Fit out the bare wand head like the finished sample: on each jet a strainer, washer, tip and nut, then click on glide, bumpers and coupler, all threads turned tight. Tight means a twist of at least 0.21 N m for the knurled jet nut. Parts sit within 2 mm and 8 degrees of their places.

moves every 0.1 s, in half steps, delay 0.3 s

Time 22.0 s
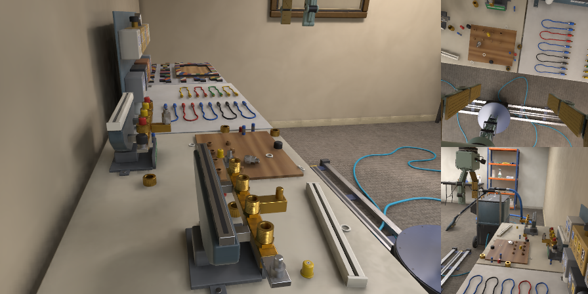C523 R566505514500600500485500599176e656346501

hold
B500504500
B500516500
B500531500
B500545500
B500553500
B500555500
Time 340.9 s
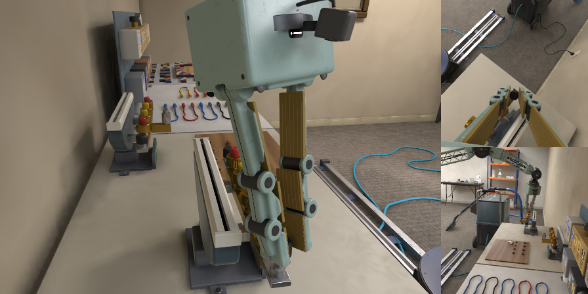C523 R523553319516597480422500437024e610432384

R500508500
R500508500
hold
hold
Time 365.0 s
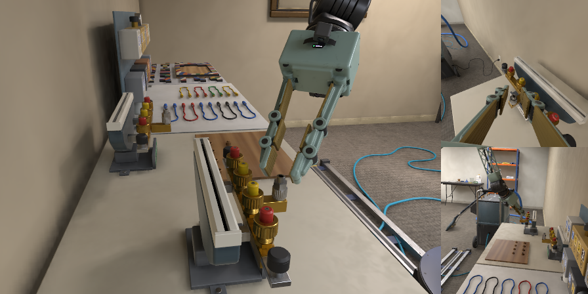C523 R531551360462567437414500552036e618390425

R516442501
R531424501
R545414502
R555410502
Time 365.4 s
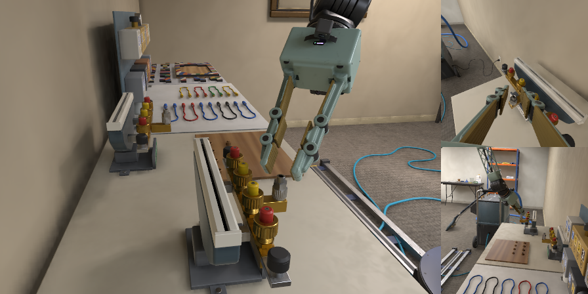C523 R531548360462567437414500552036e619388425

R555416502
R549428501
R536446502
R526462502
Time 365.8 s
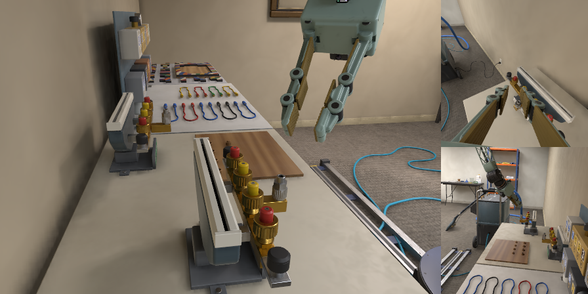C523 R539531360461567437415499552036e631373427

R514478501
hold
hold
hold
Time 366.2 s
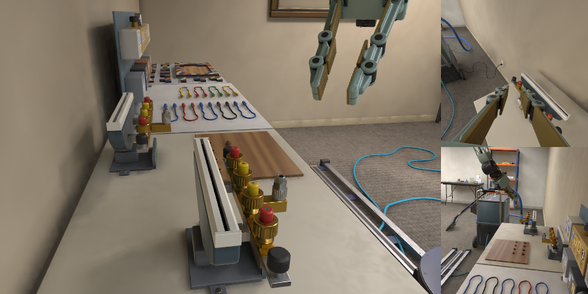C523 R548519361461567437415499552036e642362428

hold
hold
hold
hold
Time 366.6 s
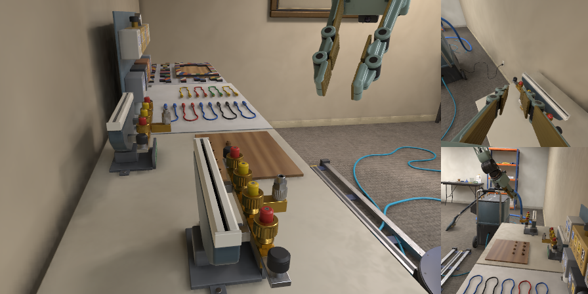C523 R548518361462567437415500552036e643361428

hold
hold
hold
hold
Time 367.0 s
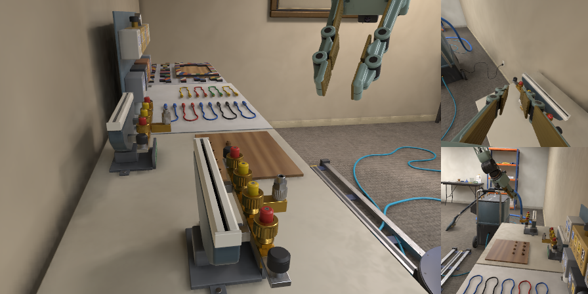C523 R548518361462567437414500552036e643361428

hold
hold
hold
hold
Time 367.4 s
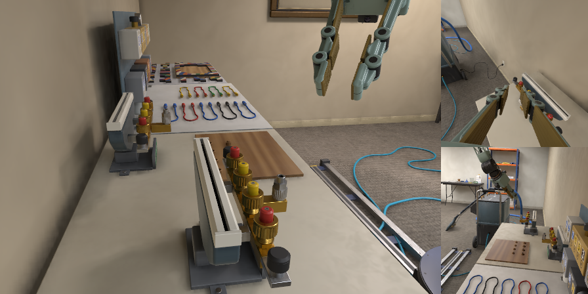C523 R548518361462567437414500552036e643361428

done
